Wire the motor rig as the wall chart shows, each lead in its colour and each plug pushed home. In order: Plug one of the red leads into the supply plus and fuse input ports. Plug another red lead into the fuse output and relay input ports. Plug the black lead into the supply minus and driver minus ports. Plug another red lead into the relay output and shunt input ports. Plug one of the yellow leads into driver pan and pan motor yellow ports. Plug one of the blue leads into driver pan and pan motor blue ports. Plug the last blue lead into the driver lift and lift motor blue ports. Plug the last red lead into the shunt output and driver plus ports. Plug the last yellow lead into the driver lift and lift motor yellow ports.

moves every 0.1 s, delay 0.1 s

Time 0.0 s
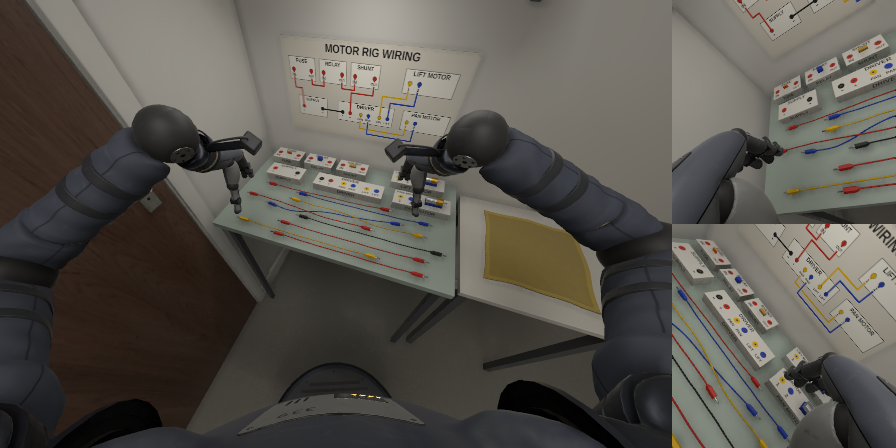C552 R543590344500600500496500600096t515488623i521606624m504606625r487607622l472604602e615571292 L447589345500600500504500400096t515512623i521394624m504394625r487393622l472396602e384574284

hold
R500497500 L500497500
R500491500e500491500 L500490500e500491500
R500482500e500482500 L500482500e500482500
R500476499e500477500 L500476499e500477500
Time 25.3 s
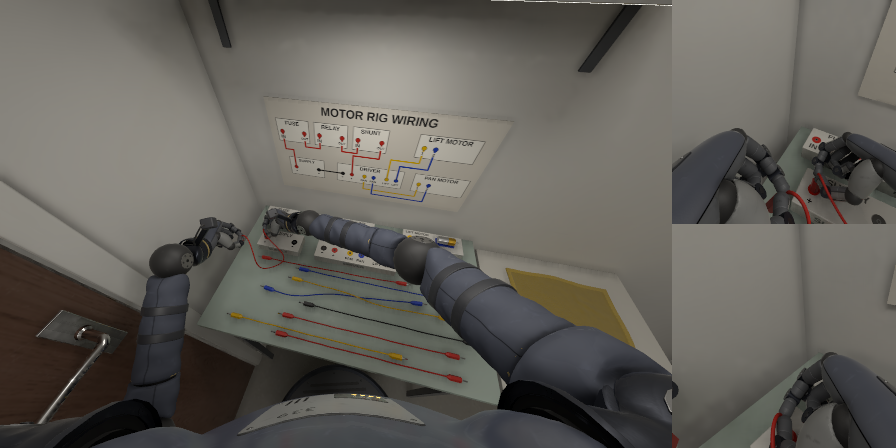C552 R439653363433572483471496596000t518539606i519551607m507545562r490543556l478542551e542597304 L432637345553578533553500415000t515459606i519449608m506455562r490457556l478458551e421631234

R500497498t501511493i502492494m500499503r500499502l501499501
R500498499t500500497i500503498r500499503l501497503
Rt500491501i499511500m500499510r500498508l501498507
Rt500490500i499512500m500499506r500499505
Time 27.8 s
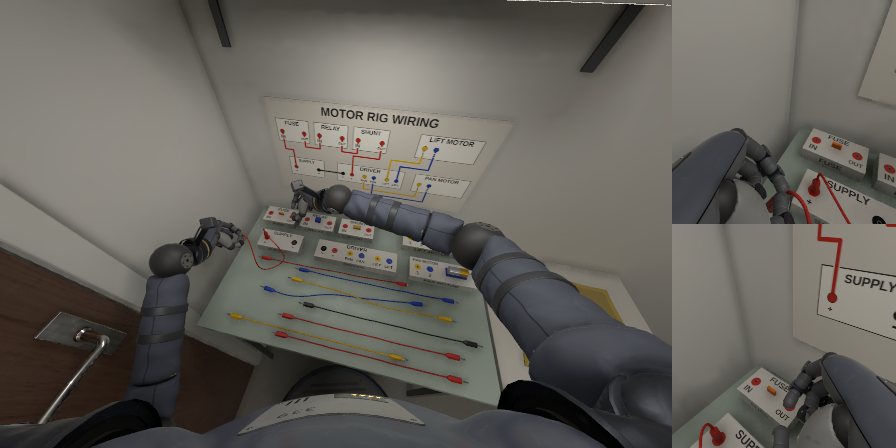C552 R469634368438578492487500599009t517530607i518564608m507544574r490541566l479539559e572592307 L432637345553578533553500415000t515459606i519449608m506455562r490457556l478458551e421630233

L512495516
L520492527
L523491537
L519494546
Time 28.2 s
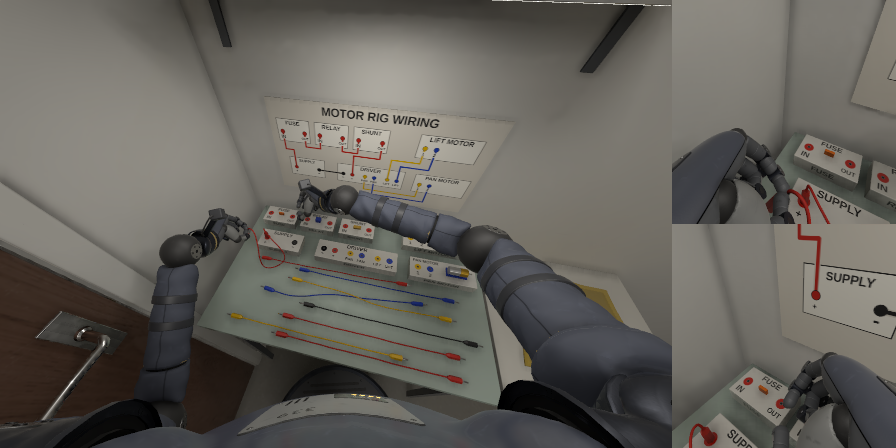C552 R470634368438578492488500599009t517530607i518564608m507544574r490541566l479539559e573593307 L438634354553578533553500415000t515459606i519449608m506455562r490457556l478458551e425631246

L511498552e497487547
L502502554e491483546
L494506553e496482543
L493509545
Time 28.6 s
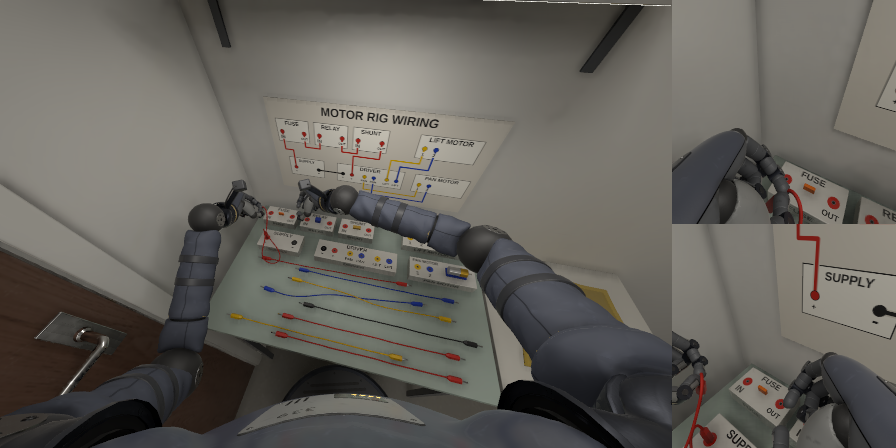C552 R470634368438578492488500599009t517530607i518564608m507544574r490541566l479539559e573593307 L441634376553578533553500415000t515459606i519449608m506455562r490457556l478458551e424624266

L495512535
L497516522501499500500
L498519513
L498520507
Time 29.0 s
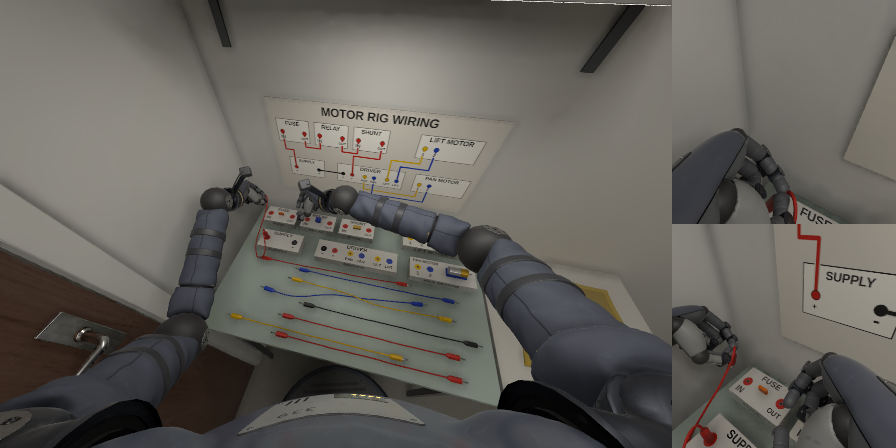C552 R470634368438578492488500599009t517530607i518564608m507544574r490541566l479539559e572593307 L439640389553578533553500415000t515459606i519449608m506455562r490457556l478458551e426620274

L498517505
L499510503
hold
hold
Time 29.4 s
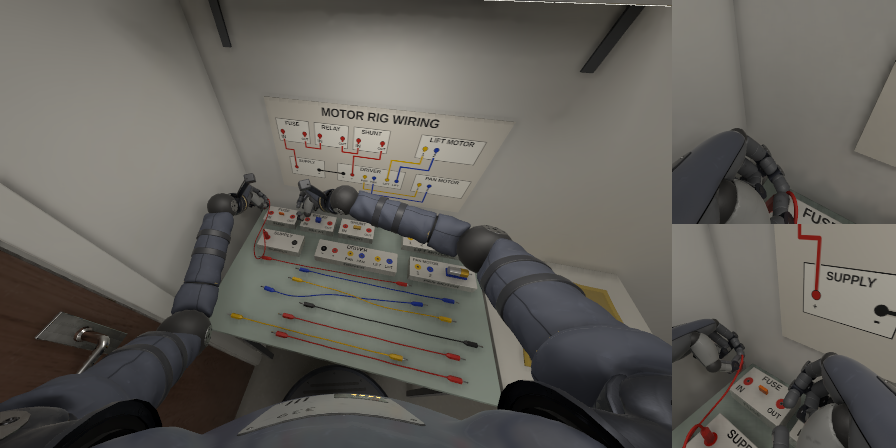C552 R470634368438578492488500599009t517530607i518564608m507544574r490541566l479539559e573593307 L439646391553578534553500415000t515459606i519449608m506455562r490457556l478458551e426620274

hold
hold
hold
L500500499
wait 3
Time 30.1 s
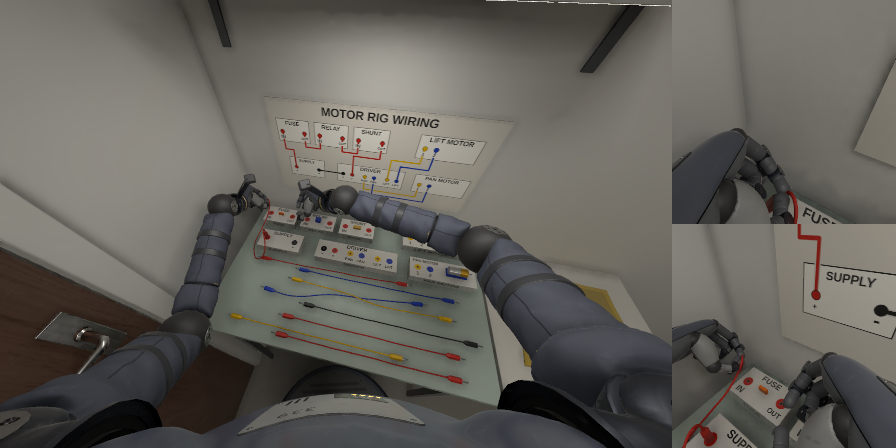C552 R470634368438578492488500599009t517530607i518564608m507544574r490541566l479539559e573593307 L439646391553578534553500415000t515459606i519449608m506455562r490457556l478458551e426620274

L500500500500499498500
L500500499501497495500e495501497
L500500499502496494500e492501495
L499500499503496493500
L500501499502495492500
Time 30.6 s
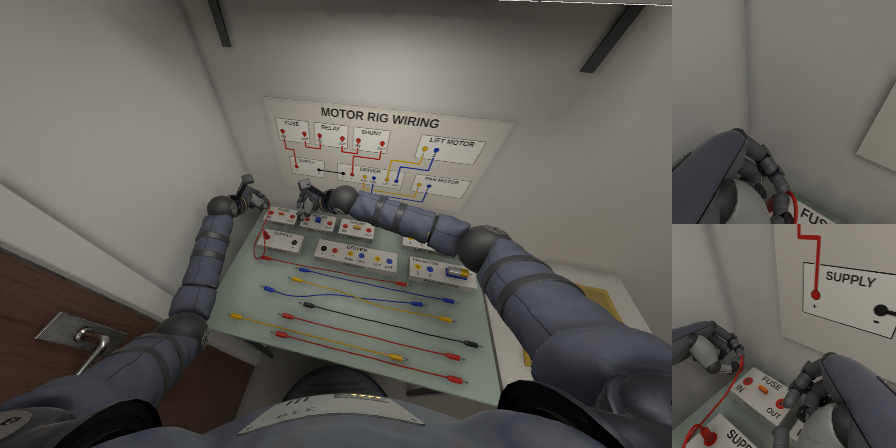C552 R470634368438578492488500599009t517530607i518564608m507544574r490541566l479539559e573592307 L439646391557573538557498418000t515459606i519449608m506455562r490457556l478458551e425621272

L501501500502495492500
L501501500503495492500
L500501499503495492500e498503494
L499501499502495492500e493501494
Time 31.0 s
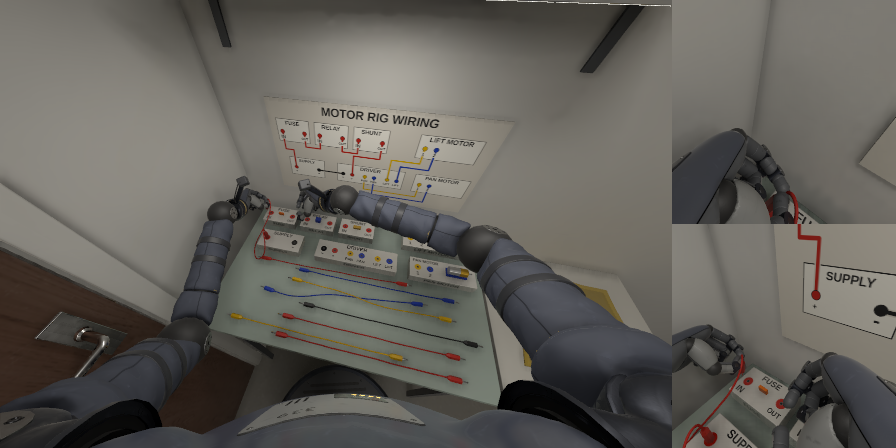C552 R470634368438578492488500599009t517530607i518564608m507544574r490541566l479539559e572592307 L439646391562565544562494422000t515459606i519449608m506455562r490457556l478458551e426623270

L499500500502495493500
L501501500502496494500
L501501500502497495500
hold
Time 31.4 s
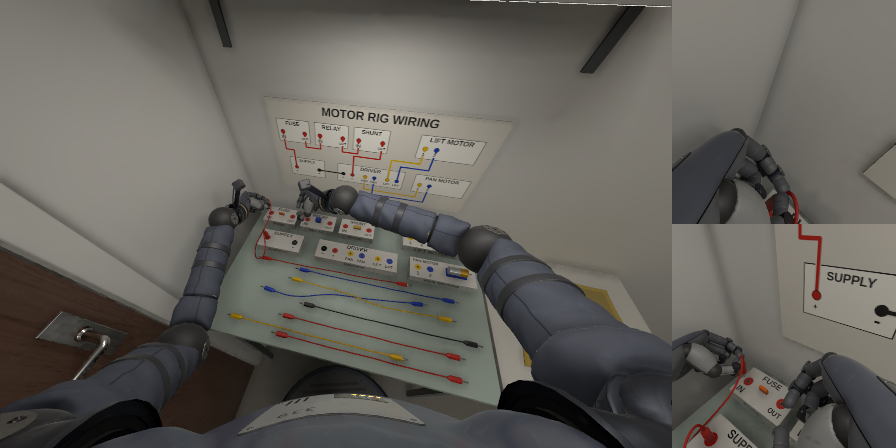C552 R470634368438578492488500599009t517530607i518564608m507544574r490541566l479539559e573593307 L439646392565556551567489426000t515459606i519449608m506455562r490457556l478458551e427623268

hold
hold
L502502498e497500499
L505505498e496500498
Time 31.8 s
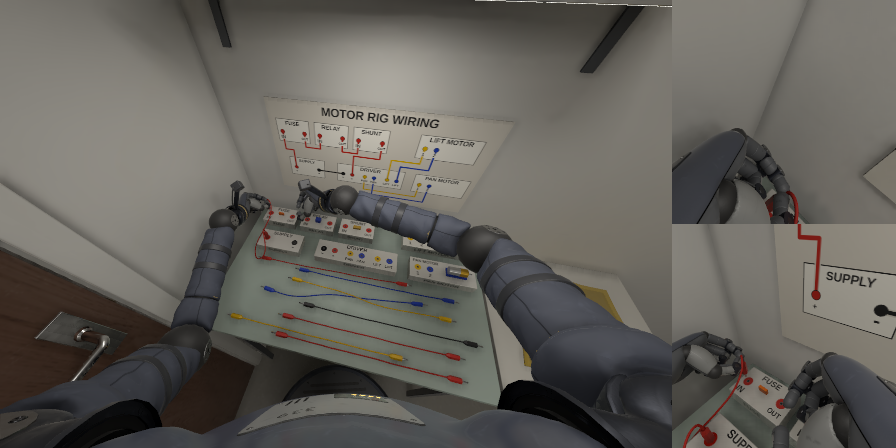C552 R470634368438578492488500599009t517530607i518564608m507544574r490541566l479539559e573593307 L440646392565556551567489426000t515459606i519449608m506455562r490457556l478458551e426624268

L503506499
L500506501
L498505501
L499503501500500499500
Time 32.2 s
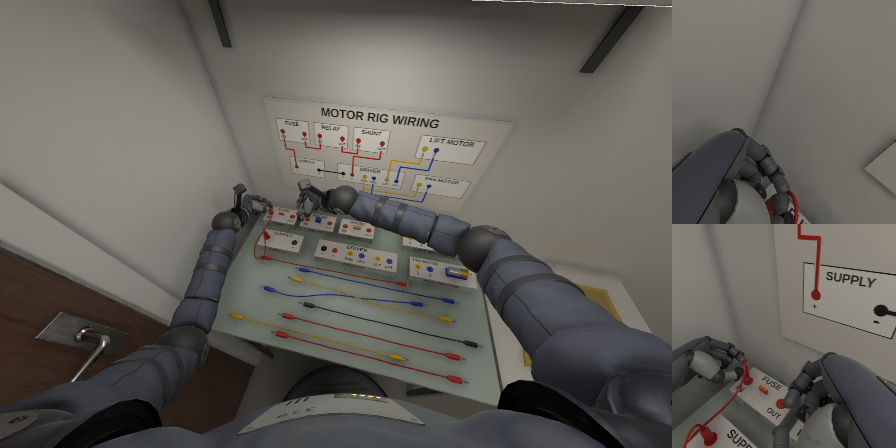C552 R470634368438578492488500599009t517530607i518564608m507544574r490541566l479539559e573593307 L440649391565556551567489426000t515459606i519449608m506455562r490457556l478458551e426623268

L499502501500500498500
L499502500499500498500
L499502499499500498500
L499502500500500498500
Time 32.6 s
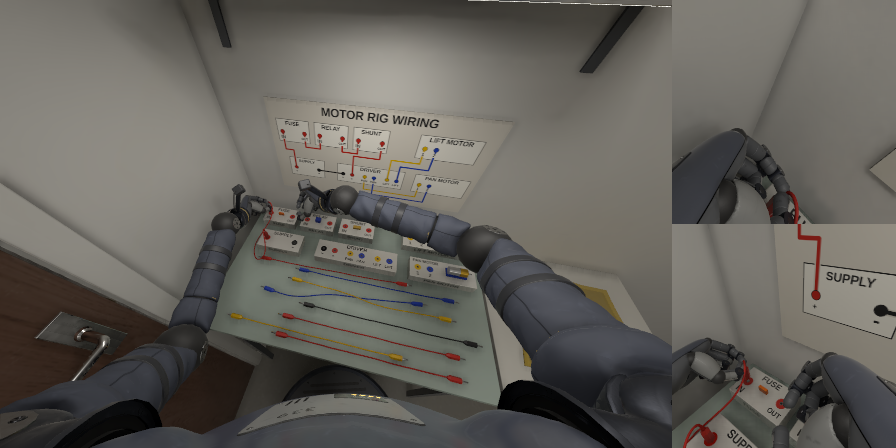C552 R470634368438578492488500599009t517530607i518564608m507544574r490541566l479539559e573593307 L440650392567554551567487427000t515459606i519449608m506455562r490457556l478458551e425623268

L499502500500500498500
L500502500500500498500
hold
hold
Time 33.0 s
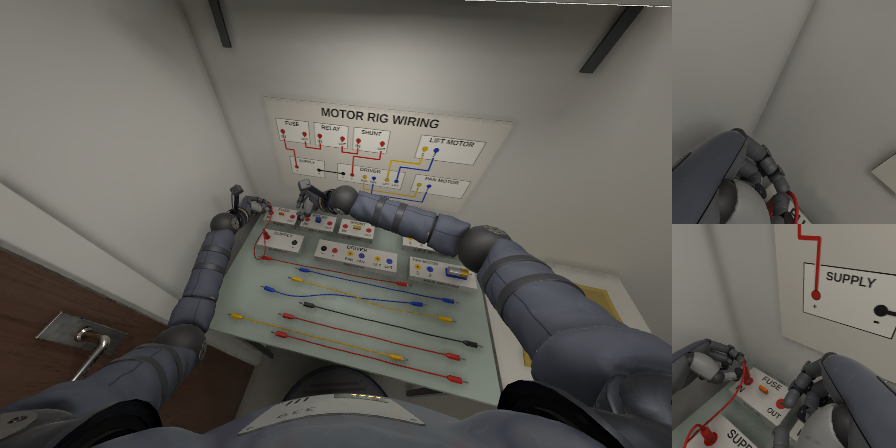C552 R470634368438578492488500599009t517530607i518564608m507544574r490541566l479539559e573593307 L440650392568552551566485427000t515459606i519449608m506455562r490457556l478458551e425623268

L499507499
L499512499
L500516499499500500500
L500516500
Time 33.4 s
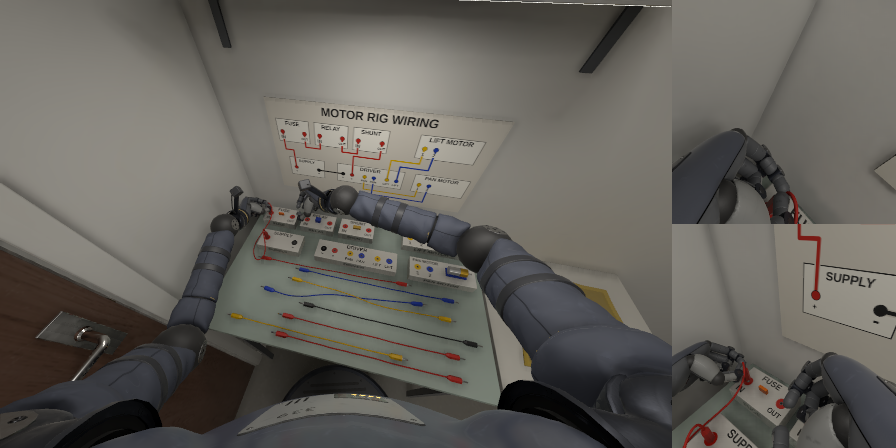C552 R470634369438578492488500599009t517530607i518564608m507544574r490541566l479539559e572593307 L439651392568552552566486427000t515460606i519449608m506455562r490457556l478458551e424623269

L501519499
L501521499
L500518499
L500518498i503514490
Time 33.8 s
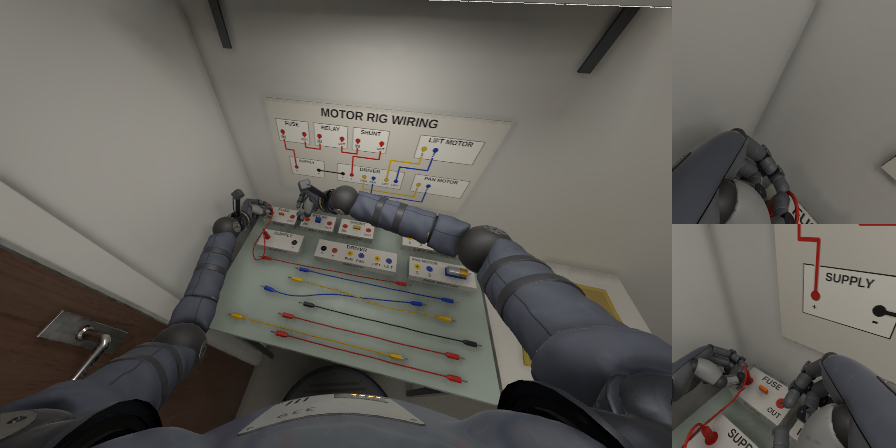C552 R469634369438578492488500599009t517530607i518564608m507544574r490541566l479539559e572593308 L439653393568551552566486427000t515460605i519449607m506455562r490457556l478458551e424623270

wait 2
L499518497
L498518496
L500517496
L502517496
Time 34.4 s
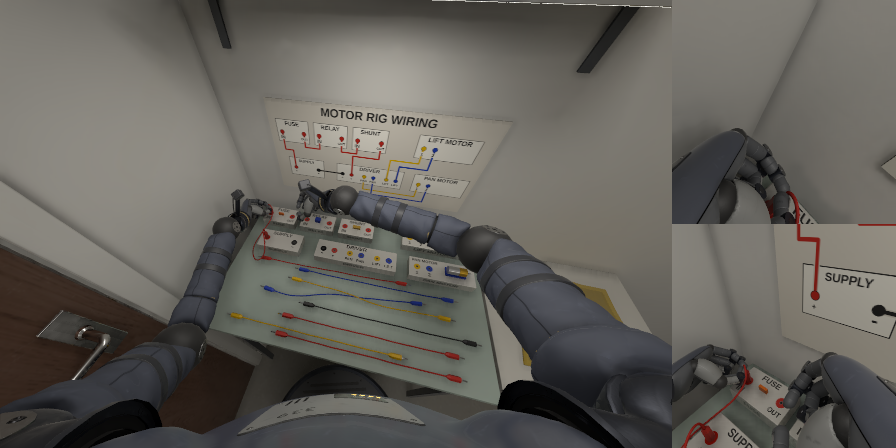C552 R469634369438578492488500599009t517530607i518564608m507544574r490541566l479539559e572593308 L439653393568551552567487427000t516460605i520449607m506455562r490457556l478458551e424623270

L503517498
L503517500
L500517501
L498518500
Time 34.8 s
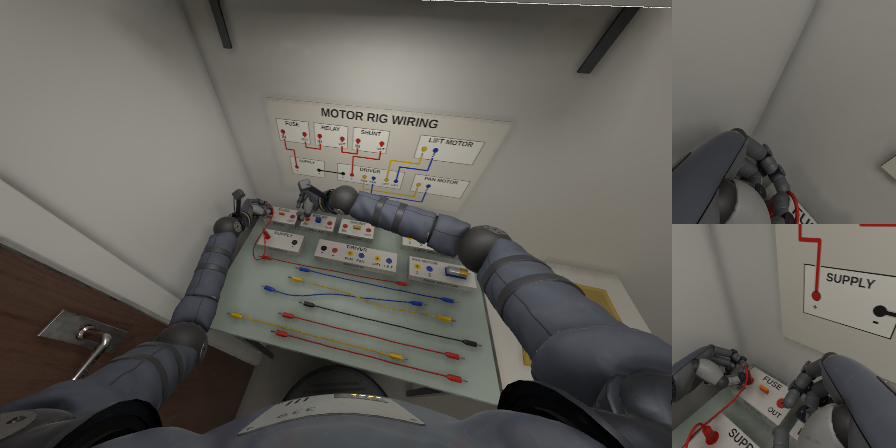C552 R469634369438578493488500599009t517530607i518564608m507544574r490541566l479539559e572593308 L439653394568551552566486427000t516460605i520449607m506455562r490457556l478458551e424623271

L499517499
L500517497
hold
hold
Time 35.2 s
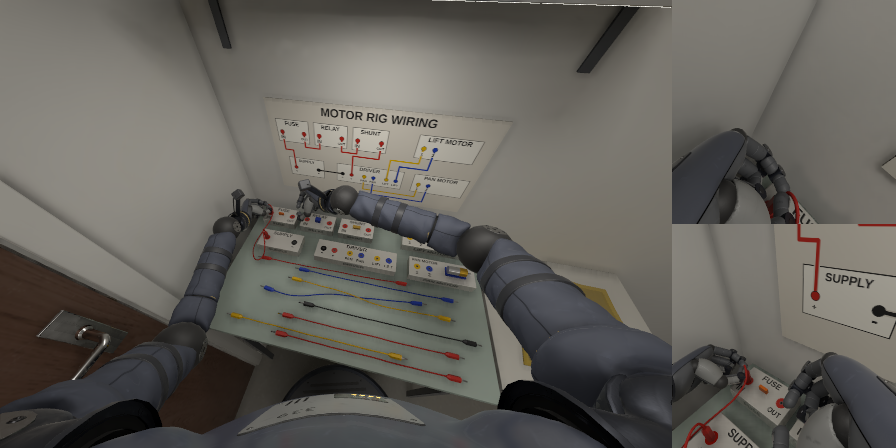C552 R469634369438578492488500599009t517530607i518564608m507544574r490541566l479539559e572593308 L439653393568551552567486427000t516460605i520450607m506455562r490457556l478458551e424623270

hold
R502502500499500499500t499492500i499509500 L500511498
R505502497499500498500t498483504i497517503 L500505498
R508501494499500496500t497483510i497523515e509495501 L500500498
R511501491499501495500t498480516i498523517 L500497498t504484491
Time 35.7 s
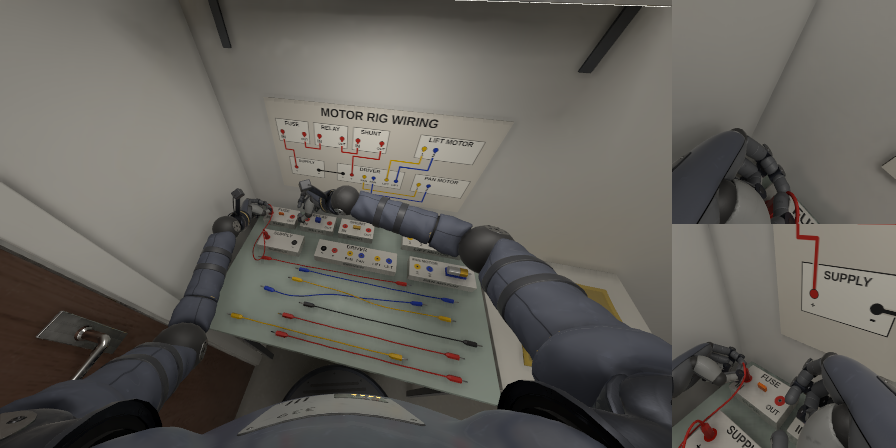C552 R471634367439579492488501599026t516519609i516576610m507544574r490541566l479539559e575592307 L439653392568552551566485427000t515460606i520449608m506455562r490457556l478458551e425623269

R514500488499501494500t501480513i500517512 L500496499t504490494i502508493m500501503r500501502l500501501
R517500485499501493500t503485507 L500497499t503502500i500496498m500501506r500503504l501502503
R519499483499501491500t500491501i500504500 Lt503510501i499488499m500502509r500502508l501502507
R520500482499501491500t499497500 L500497499t503512502i498487500m500501505r500501507
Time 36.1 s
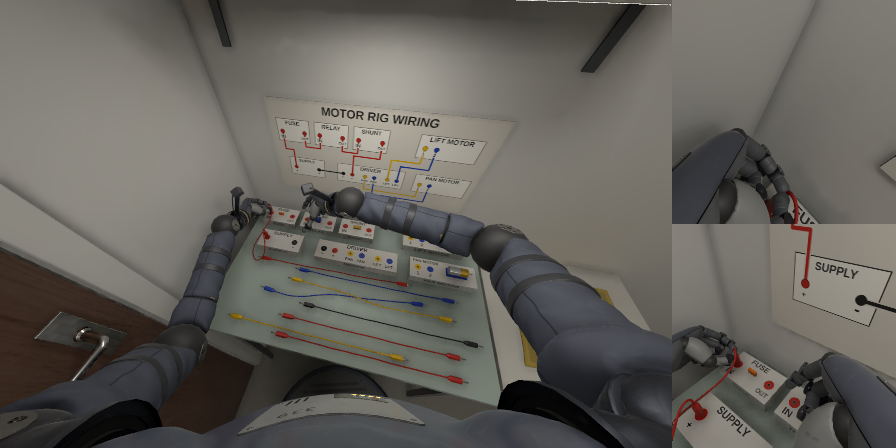C552 R478634361447584492490503599059t517496624i515598626m507544574r490541566l479539559e581590306 L439652391568552551566485427000t515461606i519446607m506456567r490459559l479460553e425623268

R521500481498501491500 Lt502512502m500500502
R522501481498501490500i500501500 L499499499t500507500m500500502r500500502l500500502
R521501481498501490500e513491499 L499497499498500502500t500503499m500500504
R521501481498501491500e512491499 L498493498496500505500r500500501
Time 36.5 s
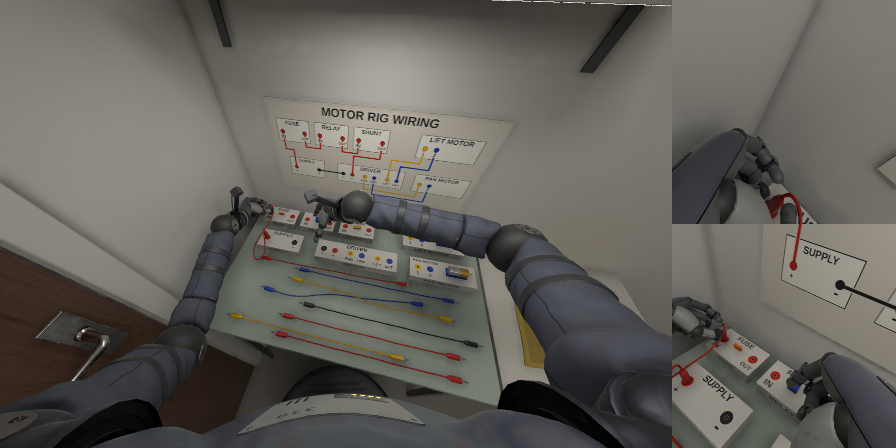C552 R488635353459591491492506599062t515495624i515600625m507544574r490541566l479539559e587588305 L439651391568553551566485427012t518473607i517435608m506457572r490460565l479461559e425623268

R521500482498501491500e511492499 L496489497495500507500t500498499i500501500
R521501481498501490500 L495487495494501508500t499504500i499495500
R521501481498501490500 L494484489496502506500t497514502i498487500
R521501482498502490500 L493483481498503502500t497516509i498479512
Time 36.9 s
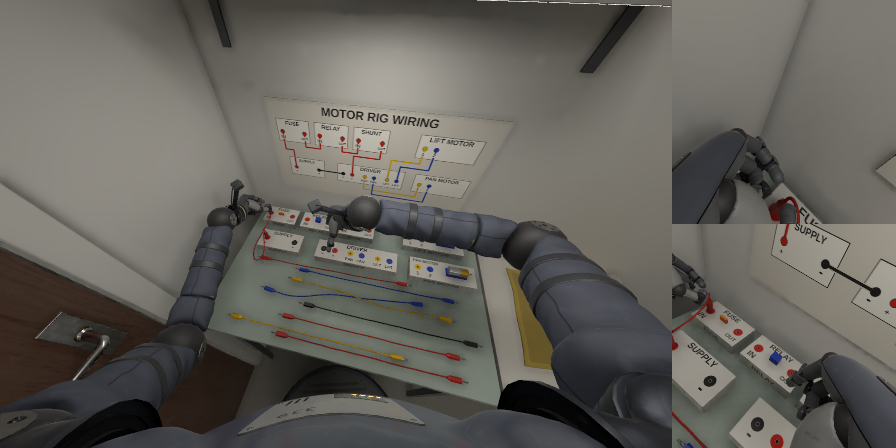C552 R498635345472595489495510599062t515495624i515600625m507544574r490541566l479539559e592585304 L437647389563563546567486427015t517475606i517432608m506457574r490460566l479461559e423623268

R521501481499502490500 L494486473503504495500t498518515i498475517
R521501481499501490500 L496487468508505490500t500520515i500481514
R521501482498501490500 L498487462510503495500t501517509
R520502483498501490500 L499485461510500503500t501510503i500496501
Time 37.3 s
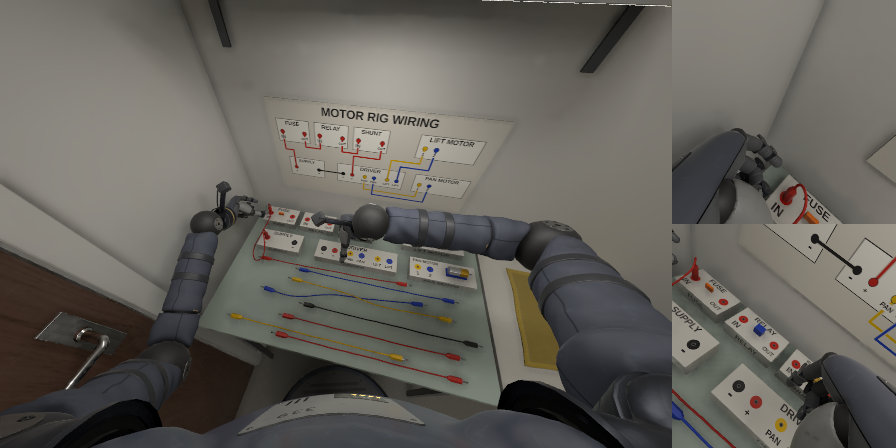C552 R508636337486598488499512599062t515495624i515600625m507544574r490541566l479539559e595584303 L435640377569555546562487423054t515500624i515403625m506457574r490460566l479461559e417626254

R519504483498501490500e503495501 L501488469508497510500t500503500
R518504484498502490500e502496501 L502492479506494514500
R518505485498502490500e500497501 L503495486504493516500
R517505485498501490500 L503496489502493517500
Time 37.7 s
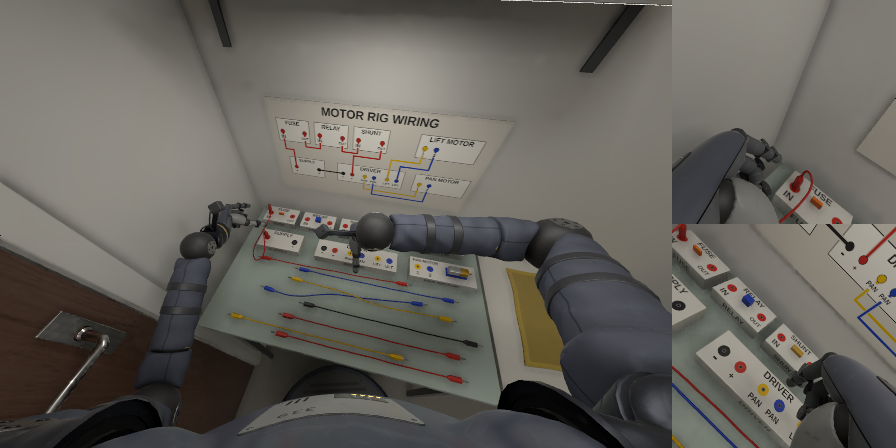C552 R517638329501599486504514599062t515495624i515600625m507544574r490541566l479539559e596582303 L435635365554562557568508427062t515506624i515401625m506457574r490460566l479461559e423631242

R516505485498501489500 L503497489501495518500e515505491
R515506486498502489500 L504498488500497519500e501501492
R514507486498501490500 L504499488498499519500e495499493
R514506487498501490500 L504500489497501518500e497499496
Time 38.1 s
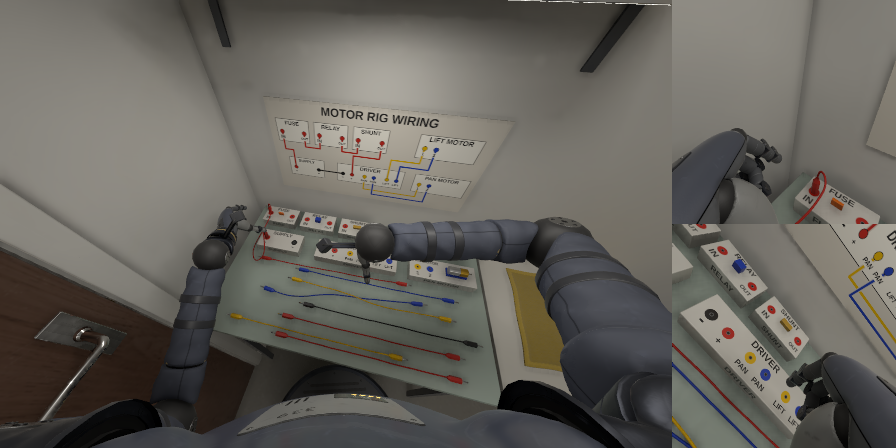C552 R524640324514598483508516598062t515495624i515600625m507544574r490541566l479539559e596582303 L435635360535572560568525431062t515506624i515401625m506457574r490460566l479461559e426632238

R515507487498502490500 L505501489496502517500e501500497
R514507487499502490500 L506503489494504517500e501501497
R514507487499501490500 L506503489493506517500
R514507487498501490500e494498504 L505503489492507516500
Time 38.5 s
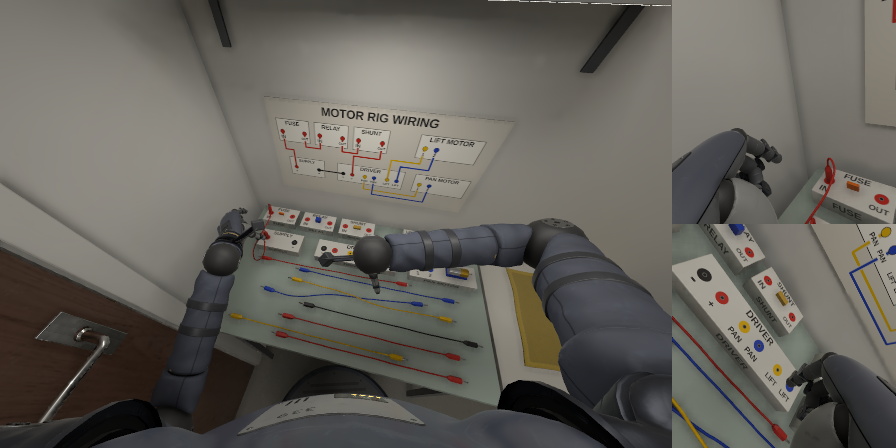C552 R530642318528594481513516598062t515495624i515600625m507544574r490541566l479539559e594584303 L437636355517583553557536426062t515506624i515401625m506457574r490460566l479461559e425632237

R514507487498502490500e493492507 L505503489492507515500
R514506488498502490500e491489509 L505504490491507515500
R514507488498501490500e490490509 L506505490490508514500
R513508488498501491500e490492508 L507505490490509513500
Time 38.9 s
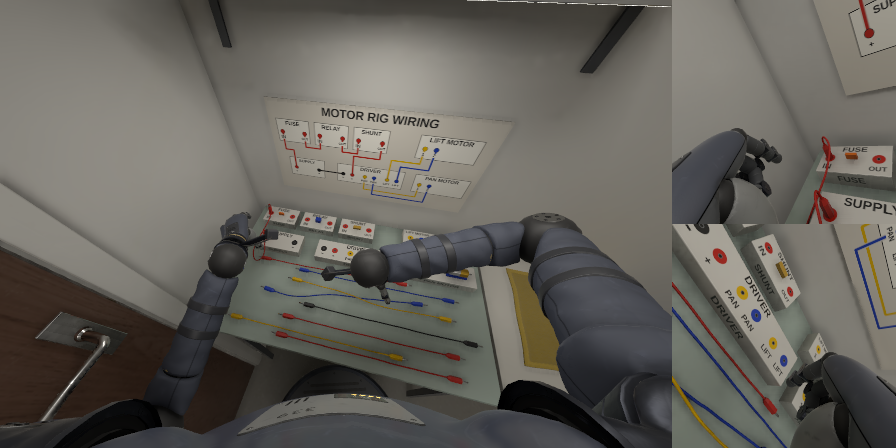C552 R537645312541588478517516597062t515495624i515600625m507544574r490541566l479539559e591580307 L439638350502591541540537416062t515506624i515401625m506457574r490460566l479461559e420630239

R510509490499501492500e489493508 L506505491490509513500
R508510493499501493500e488493508 L506505491490509513500
R504512496499501494500e489498506 L506505491489509513500
R502513499499501496500e489501504 L506506490489509512500
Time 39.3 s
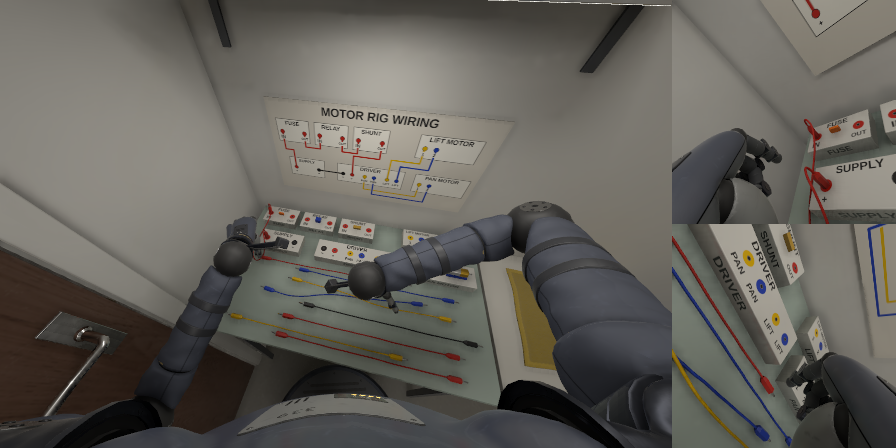C552 R542650308551582476521516597062t515495624i515600625m507544574r490541566l479539559e587578310 L441641345486596526519528406062t515506624i515401625m506457574r490460566l479461559e416628243

R500511499e490499504 L506506490489509512500
R500508500500500499500e492497504 L507506490489509512500
L506506491489509512500
L506506490489509513500
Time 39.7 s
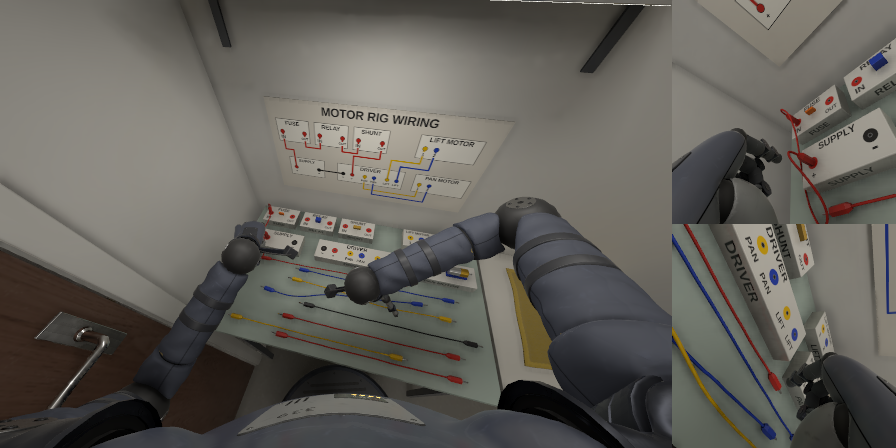C552 R542653308553581475521516596062t515495624i515600625m507544574r490541566l479539559e583577311 L443643340471595513502514401062t515506624i515401625m506457574r490460566l479461559e414627247

R500500500 L507506490490509513500
L507507490490509512500
L506507491489509512500
L506508491490509512500
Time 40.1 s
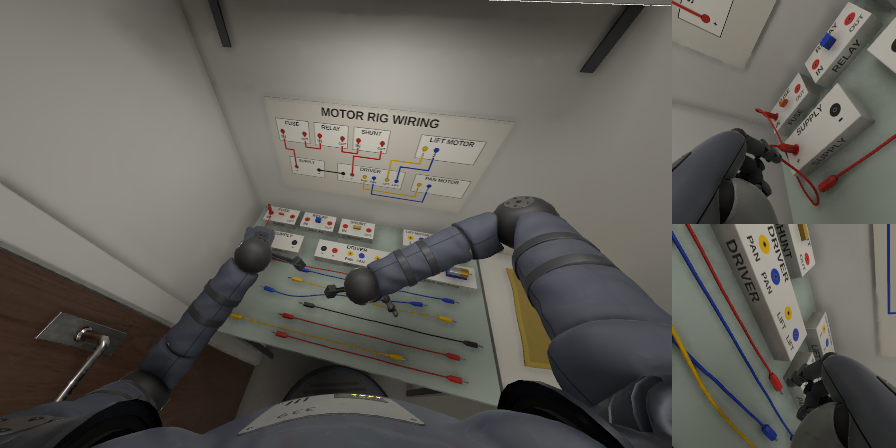C552 R542653308553581475521516596062t515495624i515600625m507544574r490541566l479539559e583577311 L445646336456590505489500401062t515506624i515401625m506457574r490460566l479461559e414625252

L505510493492507510500
L504512494493506508500
L502514497496504507500
L501516499498503505500
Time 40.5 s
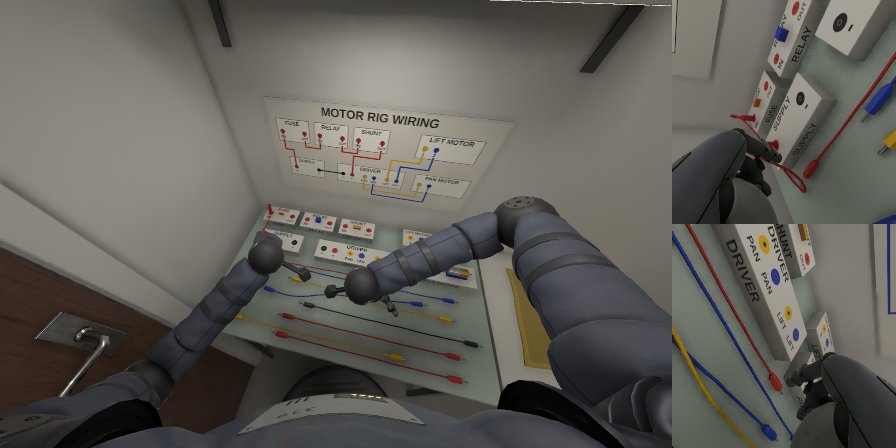C552 R542653308553581475521516596062t515495624i515600625m507544574r490541566l479539559e583577311 L446650333444583500479486403062t515506624i515401625m506457574r490460566l479461559e414625254

L501511499
hold
L500500500
hold
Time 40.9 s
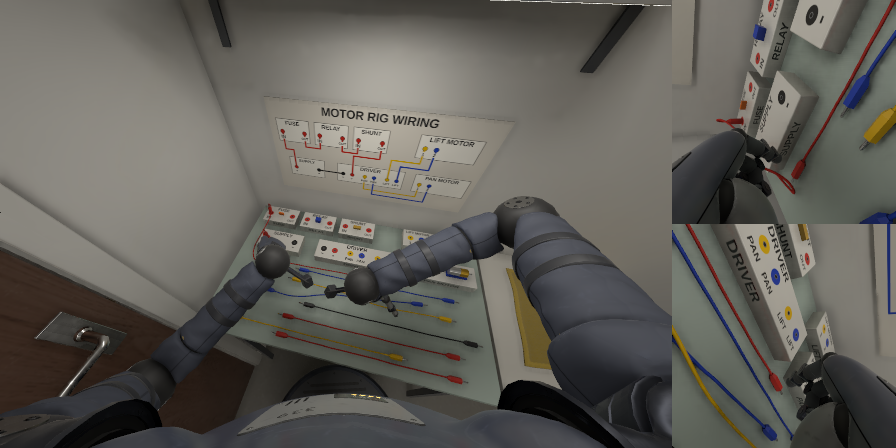C552 R542653308553581475521516596062t515495624i515600625m507544574r490541566l479539559e583577311 L446654333441581500478484404062t515506624i515401625m506457574r490460566l479461559e415625254

R500501500 L500501500
R500507500 L500506501
R500513500 L500513501
R501517500 L500517501
R501518500 L500519501
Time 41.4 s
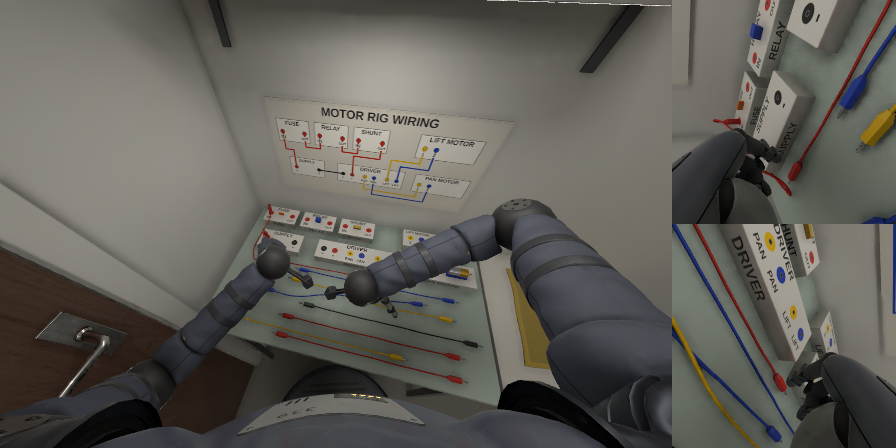C552 R542657308553581475521516596062t515495624i515600625m507544574r490541566l479539559e583580310 L446657333441581500478484404062t515506624i515401625m506457574r490460566l479461559e415626252

R500517500 L500517500
R499513499 L500513498
R499507495 L499507494
R498502490 L497502490
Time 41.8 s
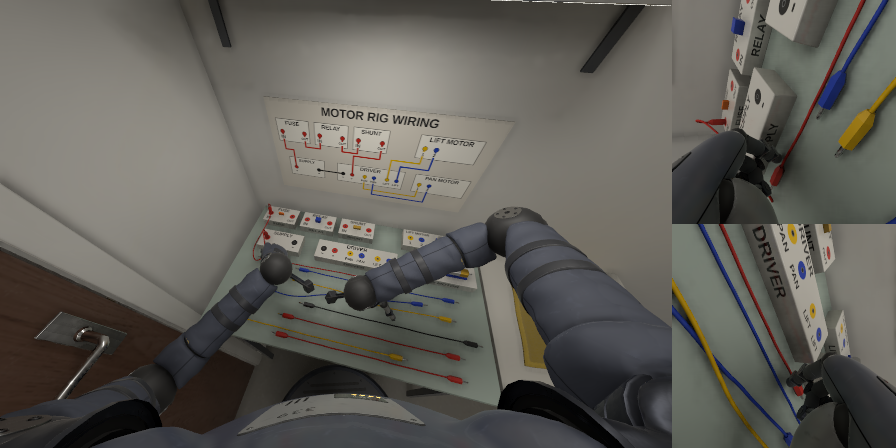C552 R542664308553581475521516596062t515495624i515600625m507544574r490541566l479539559e581583309 L446664333441581500478484404062t515506624i515401625m506457574r490460566l479461559e415626250

R497500487e495503500 L497500487
R497500486i501499500 L497499488
R497500488 L499494494
R498499490 L499490499
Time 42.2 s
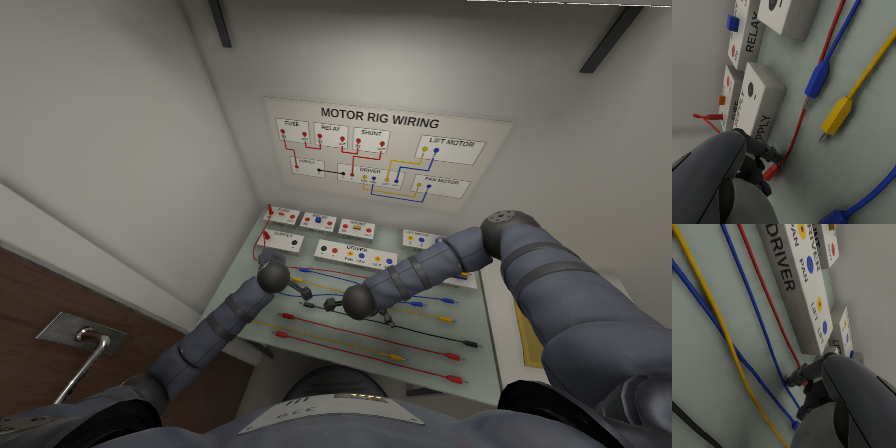C552 R541664302553581475521515596062t515495624i515599625m507544574r490541566l479539559e580585309 L445663328441581500478485404062t515506624i515400625m506457574r490460566l479461559e413626247

R499493495 L500487501
R500488501 L500488501
R502487509 L501489501
R504490516 L500491501
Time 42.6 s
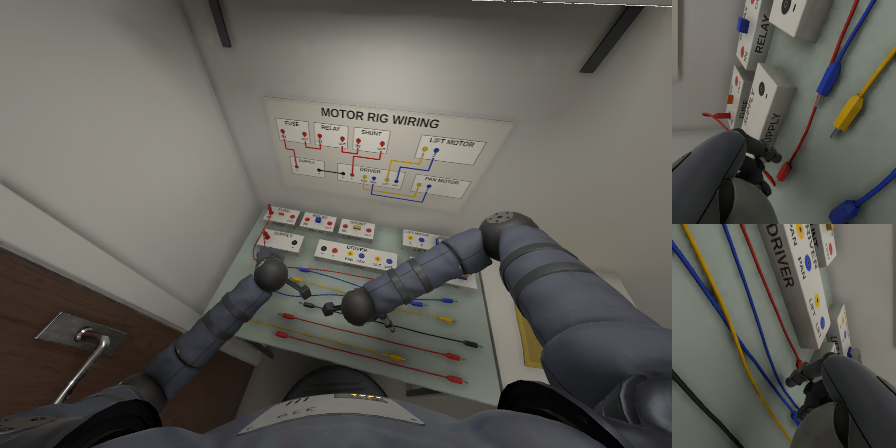C552 R541661301553581475521516596062t515495624i515599625m507544574r490541566l479539559e581583309 L445659328442581500478485404062t515506624i515400625m506457574r490460566l479461559e413626248

R505494522 L500494501
R506499525e505488503
R505505521e502491503
R504509515e501499500
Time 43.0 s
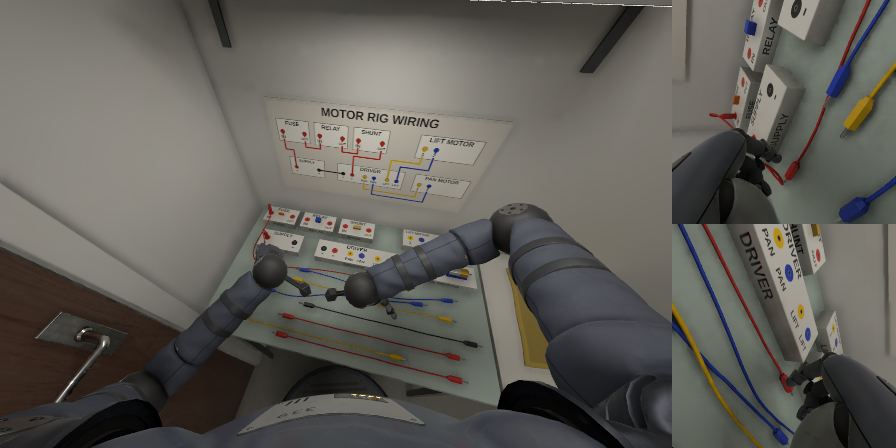C552 R543659311553581475522516596062t515495624i515599625m507544574r490541566l479539559e583579310 L445656329441581500478485404062t515506624i515400625m506457574r490460566l479461559e413626249

R502512507e498504499
R500512501e498507498
R498508492e496508498
R496503485e496506499
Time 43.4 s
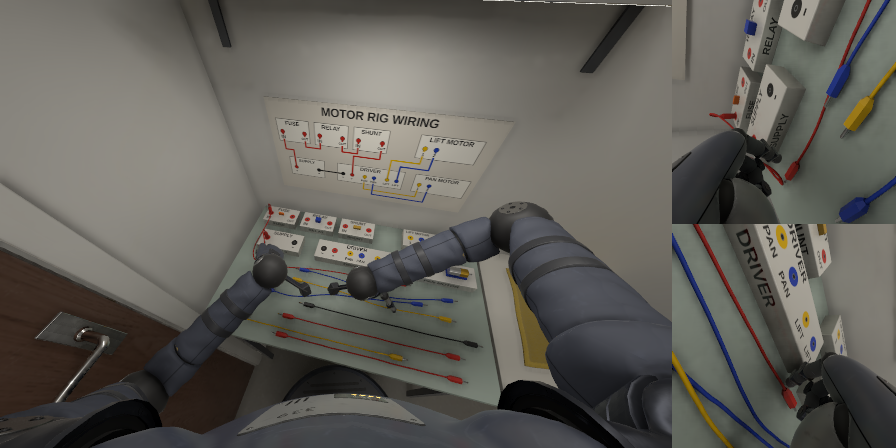C552 R543664312553581475522516596062t515495624i515600625m507544574r490541566l479539559e582581310 L445656329441581500478485404062t515506624i515400625m506457574r490460566l479461559e413626249

R496500483500500500500
R497499484
R498495491
R500489498
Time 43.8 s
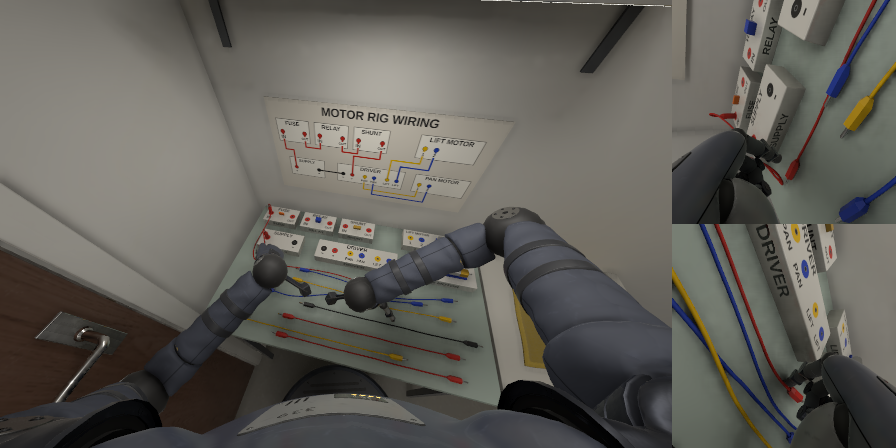C552 R542664306553581475521516596062t515495624i515599625m507544574r490541566l479539559e581583309 L445656329441581500478485404062t515506624i515400625m506457574r490460566l479461559e413626249

R501487502
R500489502t500505500i500495500
R500493502500499499500t500510499i500488496
R501497502501498499500t500513493i500488493
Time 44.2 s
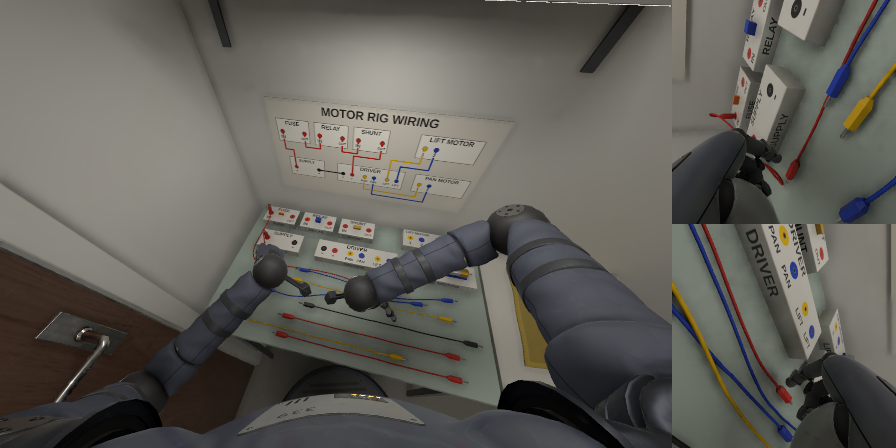C552 R542659307553581475521515597053t515500624i515593625m507544574r490541566l479539559e582580310 L445656329441581500478485404062t515506624i515400625m506457574r490460566l479461559e413626249

R501500502501497499500t500513487i500487485
R502501502501497499500t501511484i501489486
R502501503501496498500t501511488i501490490
R502501503502495498500t501512494i501490496
